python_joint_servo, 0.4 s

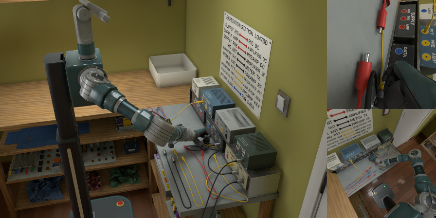R joints 67 46 -111 97 -18 -39 45, 606 -150 6, 69 -36 -62, 47 88 2, 10, tips 17 29 106, 17 65 108, 7 44 74, -10 40 66, -22 39 60. Torso joints 727. Base. Camera 72 -1411 1031, 19 84 -51, 97 -23 -1
arm.servo_j([1.166, 0.801, -1.933, 1.694, -0.316, -0.680, 0.782])
arm.gripper.move(0.010)
arm.move_thumb(0.017, 0.029, 0.106)
arm.move_index(0.017, 0.065, 0.108)
arm.move_middle(0.007, 0.044, 0.074)
arm.move_ring(-0.010, 0.040, 0.066)
arm.move_little(-0.022, 0.039, 0.060)
torso.move(0.727)
base.move(0.000, 0.000, 0.000)

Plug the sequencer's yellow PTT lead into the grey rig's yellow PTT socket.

arm.servo_j([1.210, 0.806, -1.952, 1.681, -0.186, -0.594, 0.762])
arm.gripper.move(0.000)
arm.move_thumb(0.018, 0.038, 0.103)
arm.move_index(0.019, 0.055, 0.104)
arm.move_middle(0.007, 0.044, 0.071)
arm.move_ring(-0.010, 0.040, 0.063)
arm.move_little(-0.021, 0.039, 0.057)
